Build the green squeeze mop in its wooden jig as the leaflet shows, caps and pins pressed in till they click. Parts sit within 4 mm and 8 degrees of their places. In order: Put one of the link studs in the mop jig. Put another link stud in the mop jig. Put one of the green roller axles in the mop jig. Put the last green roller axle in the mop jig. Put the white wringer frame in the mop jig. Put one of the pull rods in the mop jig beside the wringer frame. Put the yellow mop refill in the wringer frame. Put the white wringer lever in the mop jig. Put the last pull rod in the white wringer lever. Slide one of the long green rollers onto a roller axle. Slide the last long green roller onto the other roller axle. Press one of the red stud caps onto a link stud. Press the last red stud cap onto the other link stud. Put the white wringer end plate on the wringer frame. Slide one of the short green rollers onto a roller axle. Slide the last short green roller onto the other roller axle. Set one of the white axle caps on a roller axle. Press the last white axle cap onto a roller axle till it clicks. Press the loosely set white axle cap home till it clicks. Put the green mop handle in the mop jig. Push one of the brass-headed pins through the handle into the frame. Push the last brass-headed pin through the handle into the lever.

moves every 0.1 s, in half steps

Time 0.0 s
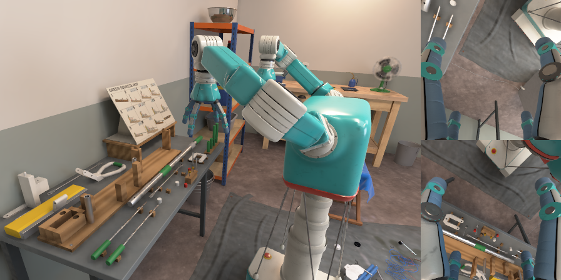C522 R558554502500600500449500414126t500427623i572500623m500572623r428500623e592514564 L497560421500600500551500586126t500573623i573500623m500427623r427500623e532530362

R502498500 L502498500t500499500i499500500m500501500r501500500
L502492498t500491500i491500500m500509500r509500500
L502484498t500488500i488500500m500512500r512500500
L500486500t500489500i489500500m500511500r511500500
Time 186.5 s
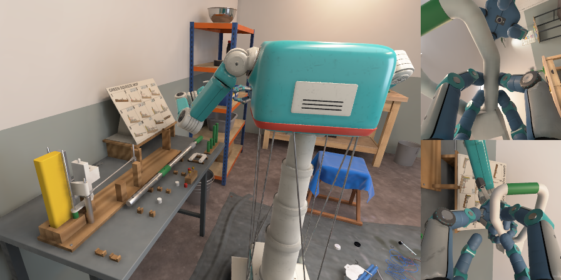C522 R535563562401511490485431571038t500475623i525500623m500526623r474500623e650567530 L517562574596472509529588462020t500517622i516500622m500484622r483500622e482581498

Li473503483m499527482r527503483
R501496496 Li473503483m499527482r527503483
Li473503483m499527482r527503483
Li473503483m499527482r527503483
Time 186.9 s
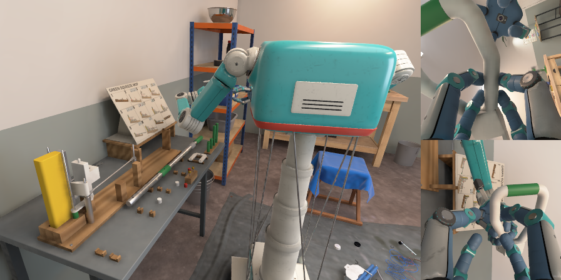C522 R535563562401510490487431571038t500475623i525500623m500526623r474500623e650567529 L517562574596472509529588463020t500517622i516500622m500484622r483500622e482581498

Li473503483m499527482r527503483
R501494494 L501496496i473503483m499527482r527503483
Li473503483m499527482r527503483
Li473503483m499527482r527503483
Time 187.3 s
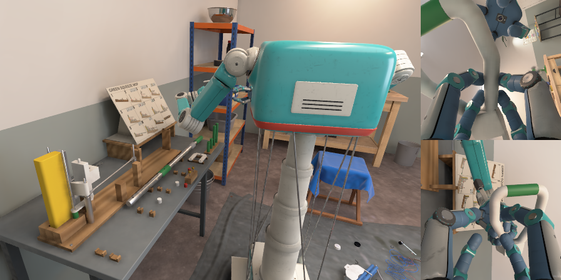C522 R535563561401510491486431571038t500475623i525500623m500526623r474500623e650567529 L517562574596472509529588463020t500517622i516500622m500484622r483500622e482581498

Li473503483m499527482r527503483
Li473503483m499527482r527503483
Li473503483m499527482r527503483
Re505486515 Li473503483m499527482r527503483
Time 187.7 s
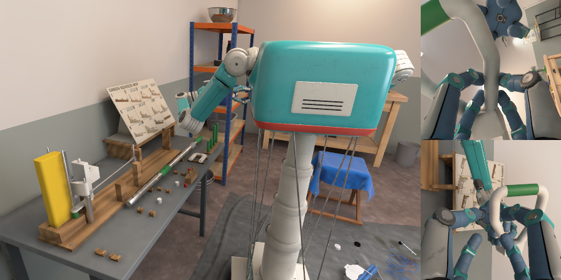C522 R535563561401510490486431571038t500475623i525500623m500526623r474500623e650567529 L517562574596472509529588463020t500517622i516500622m500484622r483500622e482581498

Re515470529 Li473503483m499527482r527503483
Re516464533 Li473503483m499527482r527503483
Re513464531 Li473503483m499527482r527503483
Re509466526 Li473503483m499527482r527503483
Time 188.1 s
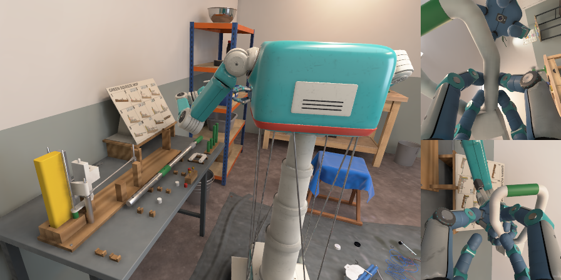C522 R535563561401510490486431571038t500475623i525500623m500526623r474500623e654560536 L517562574596472509529588463020t500517622i516500622m500484622r483500622e482581498

Re508466524 Li473503483m499527482r527503483
R501496496e505470519 Li473504483m499526482r527503483
Re503472517 Li473504483m499526482r527503483
Re499474514 Li473504483m499526482r527504483
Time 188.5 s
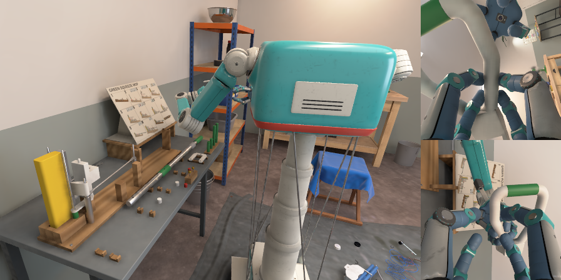C522 R535562561401509490486431571038t500475623i525500623m500526623r474500623e656552541 L517562574596472509529588463020t500517622i516500622m500484622r483500622e482581498

R494496499500500498500 Li473504483m499526482r527504483
R477494502500498498500 Li473504483m499526482r527504483
R459494501500494498500e450490495 Li473504483m499526482r527504483
R451494499 L499498496i473504483m499526482r527504483
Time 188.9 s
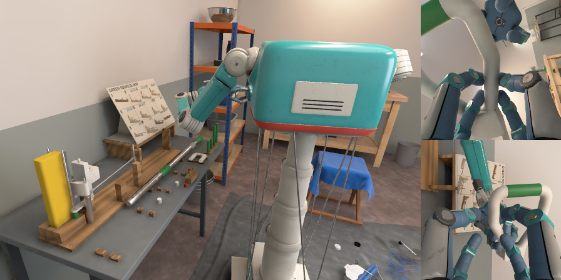C522 R530562562401511488484431571038t500475623i525500623m500526623r474500623e651549542 L517562574596472509529588463020t500517622i516500622m500484622r483500622e482581498

R452496497500498498500 Li473504483m499526482r527504483
R463498493 Li473504483m499526482r527504483
R475500493e467494492 Li473504483m499526482r527504483
Li473504483m499526482r527504483
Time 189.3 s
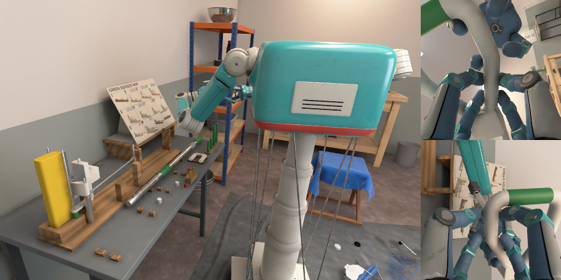C522 R522562562401511487483431571038t500475623i525500623m500526623r474500623e641547540 L517562574596472509529588463020t500517622i516500622m500484622r483500622e482581498

R497498495 Li473504483r527504483
R501496496 Li473504483r527504483
Li473504483r527504483
Rt500504500i496500500m500496500r504500500 Li473504483r527504483
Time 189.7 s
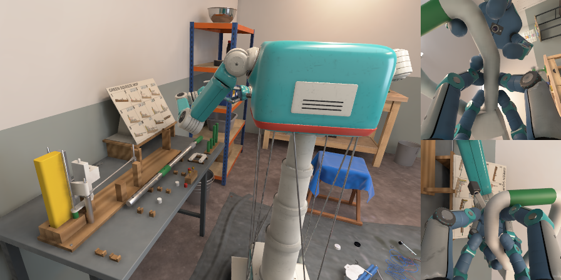C522 R521562562401511487483431571038t500475623i525500623m500526623r474500623e641547540 L517562574596472509529588463020t500517622i516500622m500484622r483500622e482581498

Li473504483r527504483
Rt500504500i496500500m500496500r504500500 Li473504483m499526483r527504483
Rt500504500i496500500m500496500r504500500 Li473504483m499526483r527504483
Rt500504500i495500500m500495500r504500500 Li473504483m499526483r527504483
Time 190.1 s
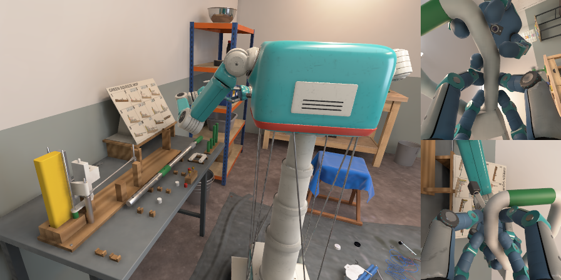C522 R521562562401511487483431571030t500479623i522500623m500522623r478500623e641547540 L517562574596472509529588463020t500517622i516500622m500484622r483500622e482581498

Rt500505500i498500500r504500500 Li473504483m499526483r527504483
Rt500499500i501500500m500499500r505500500 Li473504483m499526483r527504483
Rt500506497i490500496m500490496r509500496 Li473504483m499526483r527504483
Rt500515492i477500488m500479488r520500489 Li473504483m499526483r527504483
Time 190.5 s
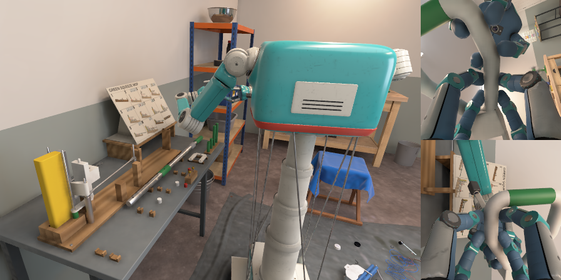C522 R521562562401511487483431571027t500480623i521500623m500521624r481500623e641547540 L517562574596472509529588463020t500517622i516500622m500484622r483500622e482581498

Rt500522487i468500480m500469480r529500481 Li473504483m499526483r527504483
Rr528500481 Li473504483m499526483r527504483
Rr527500482 Li473504483m499526483r527504483
Rt500519489 Li473504483m499526483r527504483
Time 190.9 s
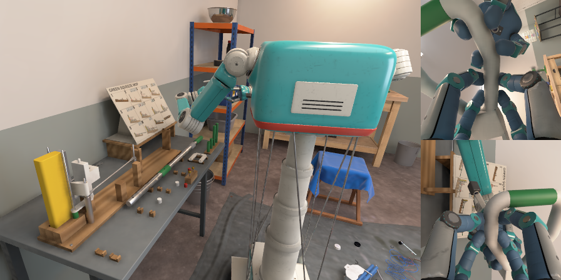C522 R521562562401511487483431571022t500483622i518500622m500518622r483500622e641547540 L517562574596472509529588463020t500517622i516500622m500484622r483500622e482581498

Li473504483m499526483r527504483
Li473504483m499526483r527504483
Lt500486493i481502490m499518490r519502490
Lt500497498i495501498m500505498r505501498
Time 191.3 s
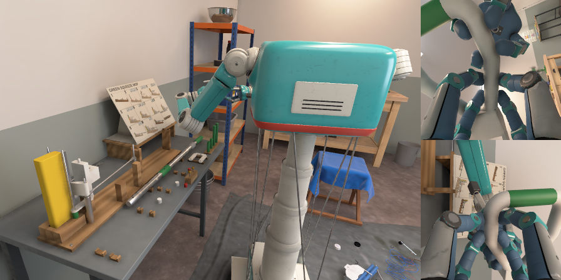C522 R521562562401511487483431571022t500483622i518500622m500518622r483500622e641547540 L517562574596472509529588463020t500517622i516500622m500484622r483500622e482581498

Lt500501500i501500500m500499500r499500500
Lt500502500i502500500m500498500r498500500
Lt500503500i503500500m500497500r497500500
Lt500504500i506500500m500495500r496500500
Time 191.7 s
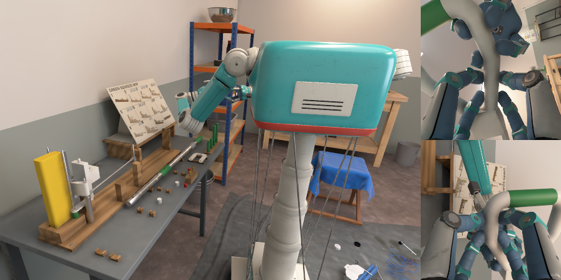C522 R521562562401511487483431571022t500483622i518500622m500518622r483500622e641547540 L517562574596472509529588463026t500520622i519500623m500481622r480500622e482581498

Lt500506500i507500500m500494500r494500500
Lt500506500r494500500
Lt500503501m500497501r496500501
Li501500500r499500501
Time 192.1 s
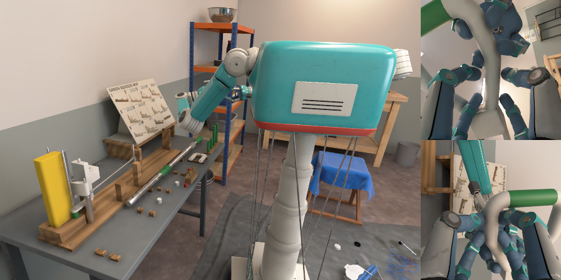C522 R521562562401511487483431571022t500483622i518500622m500518622r483500622e641547540 L517562574596472509529588463037t500526623i525500623m500475622r474500623e482581498

hold
hold
L494498497
L481502494
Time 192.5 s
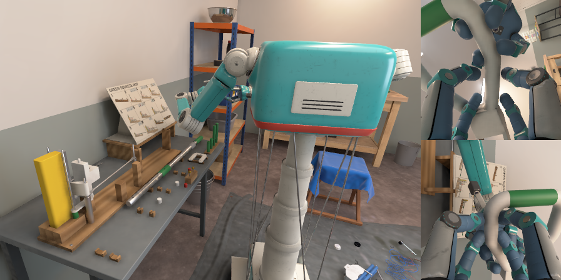C522 R521562562401511487483431571022t500483622i518500622m500518622r483500622e641547540 L517562574596472509529588463038t500526623i526500623m500475623r474500623e482581498

L465500490497500504500
L455484478488500512500
L455466469480498521500
L464452465476496530500e434448470
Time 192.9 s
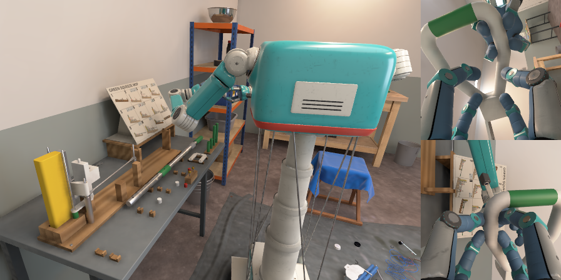C522 R521562562401511487483431571022t500483622i518500622m500518622r483500622e641547540 L508559570598482512522587455038t500526623i526500623m500475623r475500623e475576494

L478444467475498536500e431436475
L491444474479500539500e437430490
L500446478483502539500e443424502
L502444480482500541500e448420509
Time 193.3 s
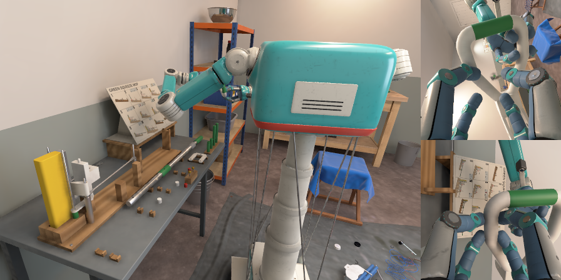C522 R521562562401511487483431571022t500483622i518500622m500518622r483500622e641547540 L505549565598513513497581441038t500526623i526500623m500475623r475500623e460561488

L502446480482500541500e452414509
L504454480484498542500e458412517
Rm501472482 L507462483484498544500
Rm501472482 L512472488486498544500
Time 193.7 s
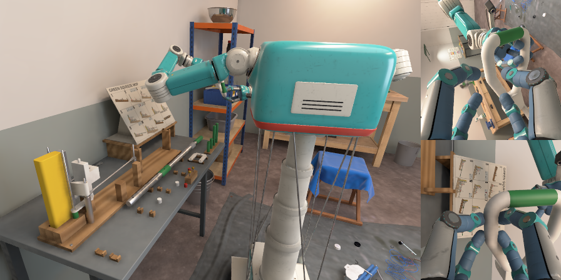C522 R521562562401511487483431571022t500483622i518500622m500518622r483500622e641547540 L505540562588546510473567431038t500526623i526500623m500475623r475500623e451542488

Rm501472482 L516480491488498543500
Rm501472482 L516486491488496543500
Rm501472482 L516486491488496543500
Rm502471482 L518488491488498545500
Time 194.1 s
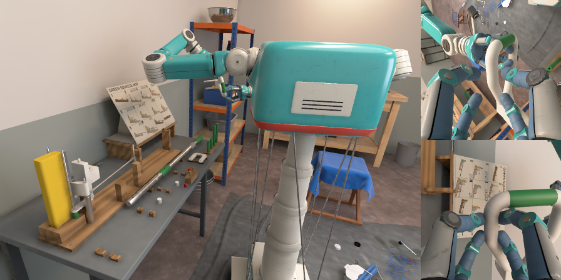C522 R521562562401511487483431571022t500483622i518500622m500518622r483500622e641547540 L508537561568573506455548425038t500526623i526500623m500475623r475500623e448524493

Rm502471482 L518490493490498541500
Rm502472482 L513492494494498531500
Rm502472482 L507494493496498524500
Rm502472482 L505496493496498522500e517422519
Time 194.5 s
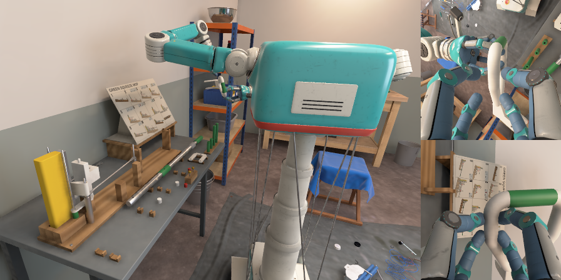C522 R521562562401511487483431571022t500483622i518500622m500518622r483500622e641547540 L511536561547588502446531422038t500526623i526500623m500475623r475500623e449505497

Rt500518490m502472482 L503496492496498522500e516442523
Rm502472482 L501494492496498522500
Ri471500481m502472482 L502496490496498524500
Rm502472482 L505496493496498524500e506542568
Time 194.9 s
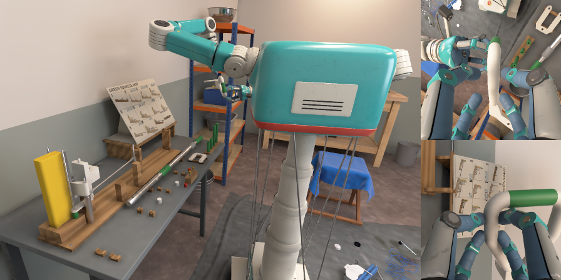C522 R522562562401511487483431571022t500483622i518500622m500518622r483500622e641547540 L512535561531595499442518420038t500526623i526500623m500475623r475500623e452498502

Rm502472482 L507498497496500522500
Rm502472482 L505496497499500514500
Rm502472482
Rm502472482
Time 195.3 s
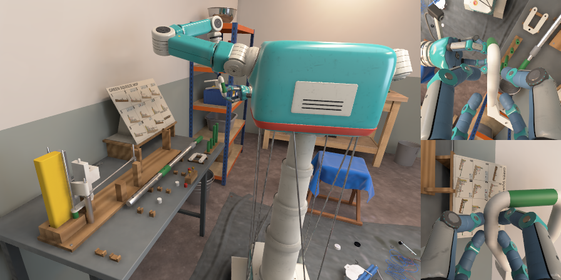C522 R521562562401511487483431571022t500483622i518500622m500518622r483500622e641547540 L513535561520598498441510420038t500526623i526500623m500475623r475500623e453501510

Rm502472482 L497498495500500500500
Ri471500480m502472481
Rm502472481
Rm502472482 L499506494498500502500
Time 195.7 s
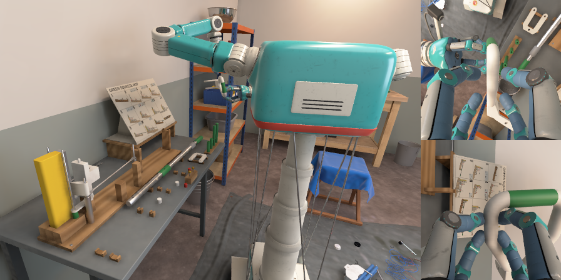C522 R521562562401511487483431571022t500483622i518500622m500518622r483500622e641547540 L513535561520598498441510420038t500526623i526500623m500475623r475500623e453501510

Rm502472482 L500516490497502504500
Rm502472482 L499522492497502504500
Rm502472482 L501520494
Rm502472482 L501512494
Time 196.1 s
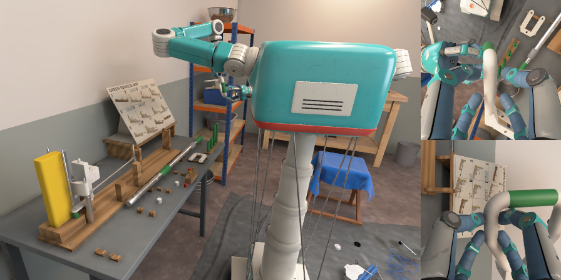C522 R521562562401511487483431571022t500483622i518500622m500518622r483500622e641547540 L513540560518598495440507420038t500526623i526500623m500475623r475500623e453503511

Rm502472482
Rm502472482
Rm502472482
Rm502472482 Lt500498500i499500500m500502500r502500500
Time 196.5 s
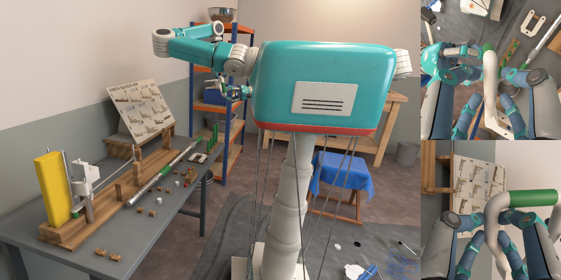C522 R521562562401511487483431571022t500483622i518500622m500518622r483500622e641547540 L513540560518598496440507420038t500526623i526500623m500475623r475500623e453503511

Rm502472482 Lt500495500i495500500m500505500r505500500
Rm502472482 Lt500495500m500505500r505500500
Rm502472482 Lt500495500i495500500m500505500r505500500
Rm502472482 Lt500495500i495500500m500506500r506500500
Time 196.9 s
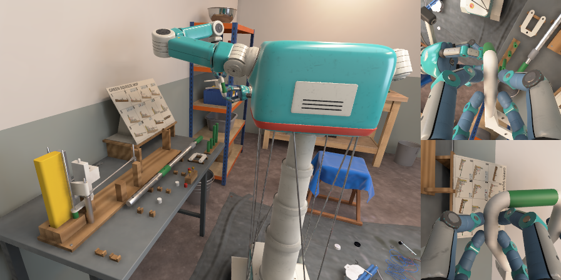C522 R521562562401511487483431571022t500483622i518500622m500518622r483500622e641547540 L513540560518598496440507420028t500521623i521500623m500479623r479500623e453503511

Rm502472482 Lt500495500i495500500m500506500r506500500
Rm502472482 Lt500495500i495500500m500501500r506500500
Ri471500481m502472482 Lt500499500i495500500m500500499r500500499
Rm502472482 Lt500494497i492500496m500512495r511500495
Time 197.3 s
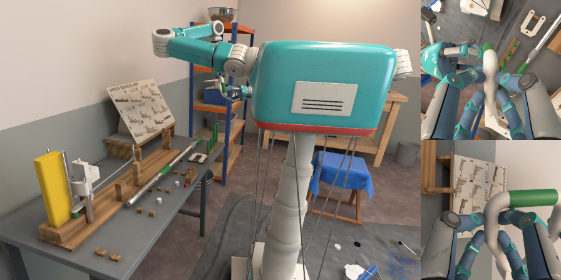C522 R521563562401511487483431571022t500483622i518500622m500518622r483500622e641547540 L513540560518598496440507420023t500517624i518500624m500480624r482500624e453503511

Rm503472482 L499500496t500494497i492500496m500513495
Rm503472482 Lt500493497i491500496r511500496
Rm503472482 Lt500493497i490500495m500513495r512500495
Rm503472482 Lt500492496i489500495m500514494r514500494
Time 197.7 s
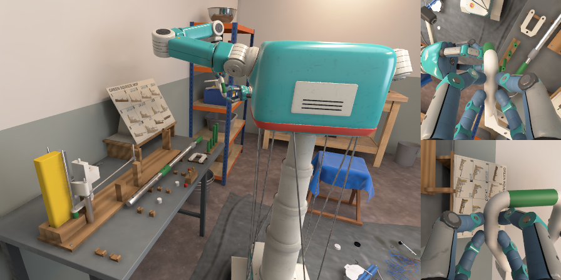C522 R521563562401511487483431571022t500483622i518500622m500518622r483500622e641547540 L513540560518598496440507420021t500516623i517500623m500482624r482500624e453503511

Rm503472482 Lt500491496i487500494m500515493r515500493
Rm503472482 Lt500490495i486500493m500516492r516500492
Rm503472482 Li485500492m500517491r517500491
Rm503472482 Lt500492496i488500494m500514493r514500493
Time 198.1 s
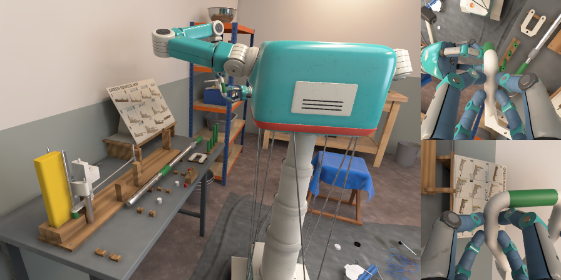C522 R521563562401511487483431571022t500483622i518500622m500518622r483500622e641547540 L513540560518598496440507420020t500516623i517500623m500482624r482500624e453503511

Rm503472482 Lt500499498i496500497m500506497r505500497
Rm503472482 Lt500505500i504500500m500497499r497500499
Rm503472482 Lt500507500i506500500m500495499r495500499
Rm503472482 Lt500507501i507500501m500494500r494500500
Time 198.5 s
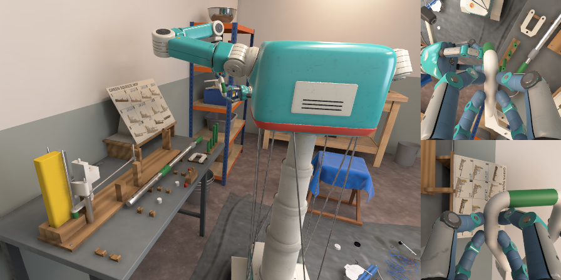C522 R521562562401511487483431571022t500483622i518500622m500518622r483500622e641547540 L513540560518598496440507420025t500520623i519500623m500481622r481500623e453503511

Rm503472482 Lt500504500i505500500m500494500
Rm503472482 Lt500501500i502500500m500497500r498500500
Rm503472482 Lm500500501
Rm503472482 Lt500499500i499500500
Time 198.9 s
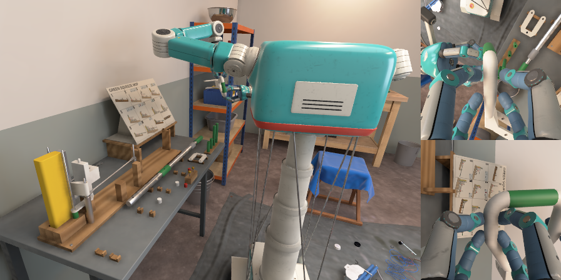C522 R521562562401511487483431571022t500483622i518500622m500518622r483500622e641547540 L514541560518598496440507420034t500523623i523500623m500476623r477500623e453503511

Rm503472482 Lm500501500
Rm503472482 L499500496m500501500
Rm503472482 L499506496
Rm503472482 L501510496
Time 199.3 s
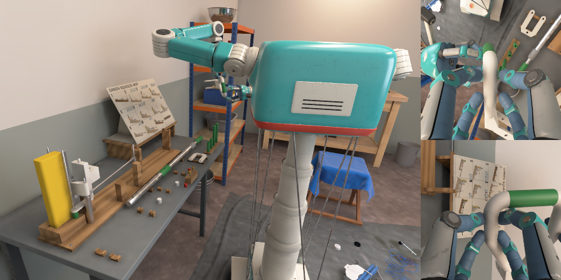C522 R521562562401511487483431571022t500483622i518500622m500518622r483500622e641547540 L514541560518598496440507420032t500523623i523500623m500477623r477500623e453504511

Rm503472482 L501510496
Rm503472482 L501506496
Rm503472482
Rm503472482
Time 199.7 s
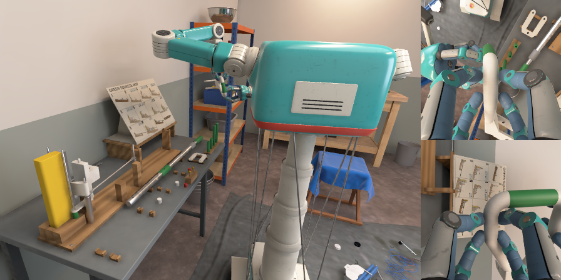C522 R521562562401511487483431571022t500483622i518500622m500518622r483500622e641547540 L514543560518598496440507420032t500523623i523500623m500477623r477500623e453504511

Rt501519490m503472482
Rt501519490m503472482 Lt500499500i499500500m500502500r501500500
Rm503472482 Lt500495500i496500500m500506500r504500500
Rm503472482
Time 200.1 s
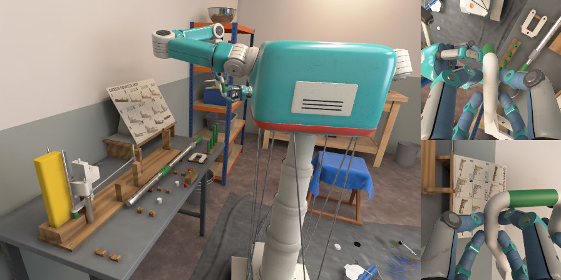C522 R521562562401511487483431571022t500483622i518500622m500518622r483500622e641547540 L514543560518598496440507420030t500521623i522500623m500478624r478500623e453504511

Rt501519489i471499481m503472482 Lt500497500i495500500m500501499r504500500
Rt501519489i471499481m503472482 Lt500501500i501500500m500500499r502500500
Rt501519489i471499481m503472482 Lt500492496i489500495m500513494r510500496
Rt501519489i471499481m503472482r527499483 Lt500483491i477500487m500527486r522500488
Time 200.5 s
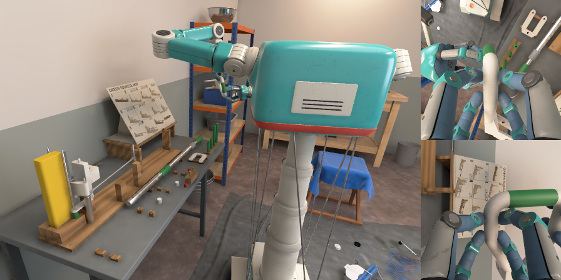C522 R521562562401511487483431571022t500483622i518500622m500518622r483500622e641547540 L514543560518598496440507420028t500520623i520500623m500479623r480500623e453504511

Rt501519489i471499481m503472482r527499483 Lt500475485i467500477m500535476r531500478
Rt501519489i471499481m503472482r527499483 Lm500534477r531500479
Rt501519489i471499481m503472482r527499483 Li469500480r529500480
Rt501519489i471499481m503472482r527499483 Lt500478487i470500480m500532478
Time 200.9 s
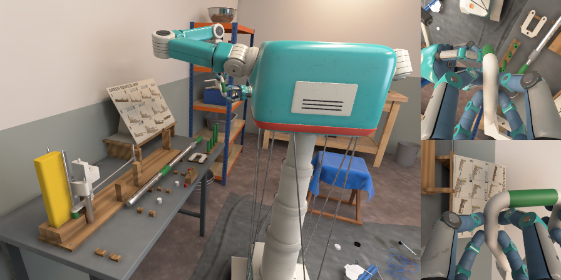C522 R521562562401511487483431571022t500483622i518500622m500518622r483500622e641547540 L514543560517598495440507420021t500517622i518500622m500483622r483500621e453504511

Rt501519489i471499481m503472482r527499483 Lr528500481
Rt501519489i471499481m503472482r527499483
Rt501519489i471499481m503472482r527499483
Rt501519489i471499481m503472482r527499483
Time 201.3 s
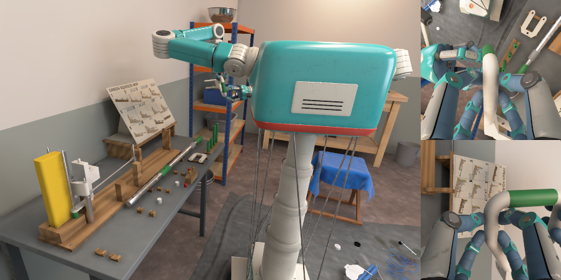C522 R521562562401511487483431571022t500483622i518500622m500518622r483500622e641546540 L514543560517598495440507420021t500517622i518500622m500483622r483500621e453504511

Rt501519489i471499481m503472482r527499483
Rt501519489i471499481m503472482r527499483 L497494495
Rt501519489i471499481m503472482r526499483
Rt501519489i471499481m503472482r526499483
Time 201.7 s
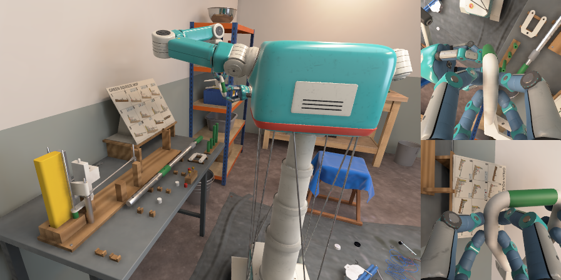C522 R521562562401511487483431571022t500483622i518500622m500518622r483500622e641546540 L514543560517598495440507420021t500517622i518500622m500483623r483500621e453504511

Rt501519489i471499481m503472482r526499483 L498494498
Rt501519489i471499481m503472482r526499483
Rt500513494i480499489m502480490r518499490
Rt500503499i495500498m501495498r505500498
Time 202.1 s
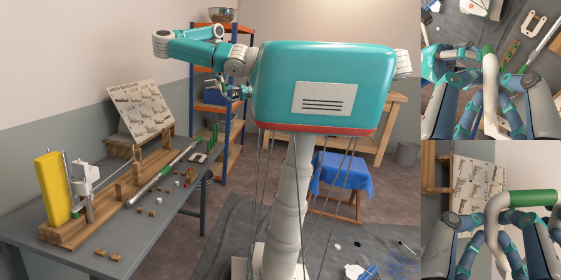C522 R521562562401511487483431571022t500483622i518500622m500518622r483500622e641546540 L514543560517598495440507420021t500517622i518500622m500483623r483500621e453504511

Rt500499500i501500500m500501500r499500500
Rt500498500i502500500m500502500r498500500
Rt500497500i502500500m500502500r497500500
Rt500494500i504500500m500504500r495500500
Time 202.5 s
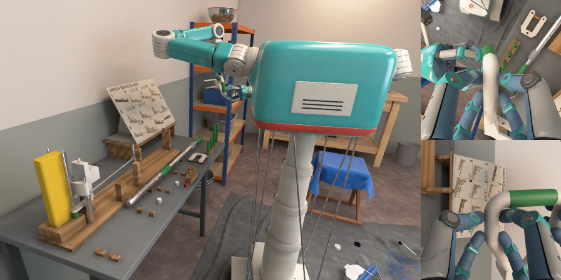C522 R521562562401511487483431571028t500480623i521500623m500521623r480500622e641547540 L514543560517598495440507420021t500517622i518500622m500483623r483500621e453504511

Rt500492500i507500500m500507500r492500500
Ri507500500m500508500r493500501
Ri507500500m500507500
Ri506500501m500506501
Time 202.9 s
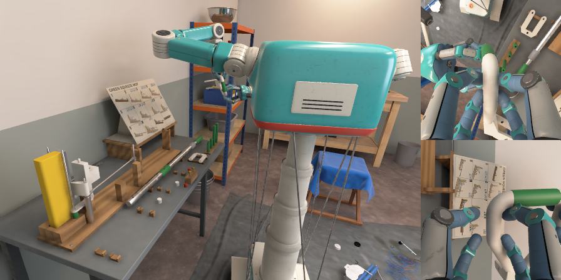C522 R521562562401511487483431571042t500473623i526500622m500528623r473500623e641547540 L514543560517598495440507420020t500517622i517500622m500483622r483500621e453504511

Ri505500501 Lt500482490i474501484m501527483r524501486
Ri504500501 Lt500484492i478501488m501523487r521501489
Rm500501500 Lt500484491i478501486m501524485r523501487
Rm500500499 Li478501486m501525484
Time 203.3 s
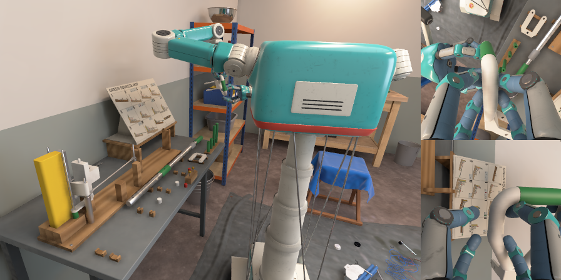C522 R521562562401511487483431571046t500472623i531500623m500531623r473500623e641547540 L514543560517598495440507420017t500515621i515500621m500485622r484500621e453504511

Ri500500501m500499499 Li477501486m501525484r524501486
Rt500500501i498500500m500497500 Li478501486m501524484r522501486
Lt500488492i480500485m500523483r518500486e505522519
Ri495500499m500496500 Lt500488492e502536521
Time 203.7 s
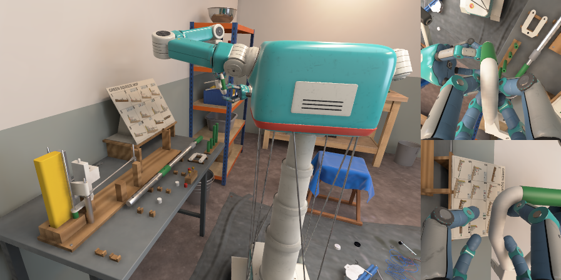C522 R521561561401511487483431571046t500472623i533500624m500532624r473500623e640546540 L514544560518598495440507420003t500508618i507500618m500492619r493500617e453506512

Rm500496499 L494490497t500487492i480500485m500523483r519500486e502538521
R522504502i494500499m500495499 L477490494e498516500
R544502504i493500499m500494499e542516506 L455494492e492502476
R560502507i492500498m500494498e556522506 L440494483e488488455
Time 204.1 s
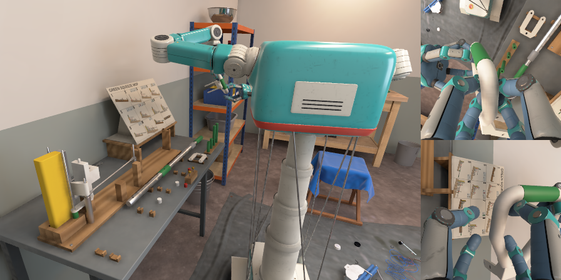C522 R524560561401510487483432571046t500472624i534500625m500532625r473500623e644547541 L511545559519598495440507421001t500507618i506500617m500493618r494500617e451509509

R569504511i490500497m500493497e564522506 L433492477502500502500t500486491i481500486m500523483r519500486e488480445
R581510515i487500496m500491497e574520506 L427488474503502505500i480500486m500524482r519500485e488504453
R572480505i498500500m500499500e568506506 L438502462503506505500e486552463
R574474507i502500501m500502501e572496509 L432510451503508505500i480500485e488566455
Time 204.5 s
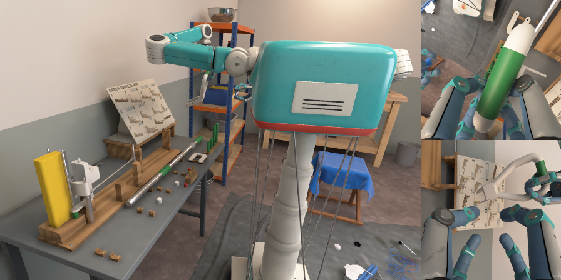C522 R539560564401512488483431571039t500472624i524500622m500525622r473500623e659549544 L497545554516599496438507422000t500506618i505500617m500494618r495500617e448512497

R580470509i504500501e576490508 L427512442503510505500r519500485e491550439
R588468508e579488502 L424510435503510505500t500486491e493530428
R590466508e578488496 L423512431503510507500m500523482e497520418
R580470507e567492492 L421514431503512507500e501510415
